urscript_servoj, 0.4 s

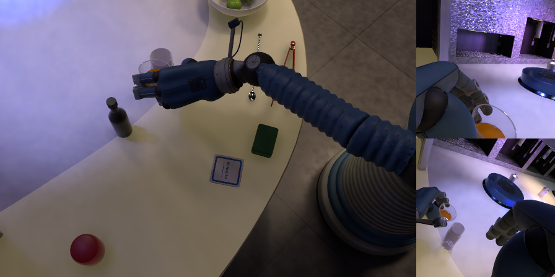R joints 160 -1 7 83 -8 -40 11, 767 -200 445, 0 0 -100, 100 0 0, 154, tips 26 -17 196, 37 167 199, 7 168 200, -22 168 194. L joints 100 6 65 57 45 43 -51, 1051 -16 196, 53 -44 -72, -79 -56 -24, 67, tips 26 -27 198, 42 -122 200, 11 -118 199, -19 -69 90. Torso joints 332. Camera 894 572 1115, 0 -41 -91, -100 -4 1
servoj([2.8001, -0.0168, 0.1235, 1.4505, -0.1476, -0.7045, 0.1926]) # right
rq_move(0) # right
set_thumb([0.026, -0.017, 0.196]) # right
set_index([0.037, 0.167, 0.199]) # right
set_middle([0.007, 0.168, 0.200]) # right
set_ring([-0.022, 0.168, 0.194]) # right
servoj([1.7493, 0.1126, 1.1282, 0.9887, 0.7795, 0.7515, -0.8821]) # left
rq_move(143) # left
set_thumb([0.026, -0.027, 0.198]) # left
set_index([0.042, -0.122, 0.200]) # left
set_middle([0.011, -0.118, 0.199]) # left
set_ring([-0.019, -0.069, 0.090]) # left
set_torso([0.332])

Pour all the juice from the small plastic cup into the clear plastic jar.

servoj([1.7754, 0.0126, 1.0610, 0.8695, 0.8519, 0.7024, -1.1646]) # left
rq_move(167) # left
set_thumb([0.027, -0.036, 0.197]) # left
set_index([0.042, -0.118, 0.200]) # left
set_middle([0.011, -0.113, 0.198]) # left
set_ring([-0.019, -0.069, 0.089]) # left
